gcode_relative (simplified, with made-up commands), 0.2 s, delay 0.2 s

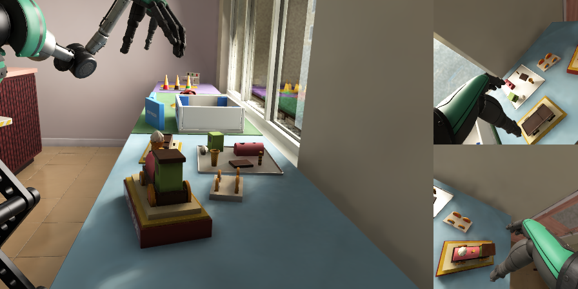R 481 53 1195, 0 0 -100, 100 0 0, 96, tips 15 -12 123, 21 106 124, 4 106 125, -13 107 122, -28 104 102. L 360 497 1201, 0 0 -100, -100 0 0, 96, tips 15 12 123, 21 -106 124, 4 -106 125, -13 -107 122, -28 -104 102. Base. Camera 733 -633 1198, -15 95 -27, 98 17 5

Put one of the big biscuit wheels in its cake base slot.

M100 (base) 19.7 2.7 -5.3
